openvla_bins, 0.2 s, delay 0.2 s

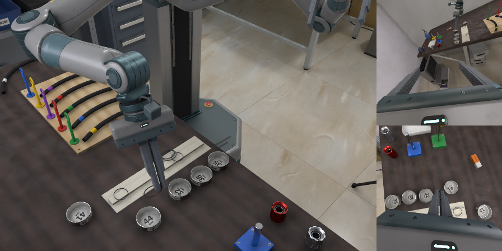R -65 129 773, 21 90 37, -91 32 -27, 4. L 420 -299 986, -32 90 -29, -80 -10 59, 128. Camera 687, 0 -74 -67

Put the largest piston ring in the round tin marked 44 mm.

125 139 122 136 150 127 12 128 128 128 128 128 128 255
